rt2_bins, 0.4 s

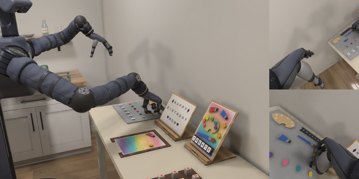R 677 -210 12, 0 0 -100, 100 0 0, 5, tips 18 32 107, 18 60 108, 7 43 64, -9 41 57, -21 41 52. L 498 168 280, 0 0 -100, -100 0 0, 96, tips 15 12 123, 21 -106 124, 4 -106 125, -13 -107 122, -28 -104 102. Camera 254 -1282 495, 28 91 -29, 95 -30 -4

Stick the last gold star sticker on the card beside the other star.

0 98 129 137 128 128 127 255 128 128 128 128 128 128 128 129 128 127 129 128 128 128 128 128 128 128 128 128 128 0 128 128 128 128 128 128 128 128 128 128 128 128 128 128 128
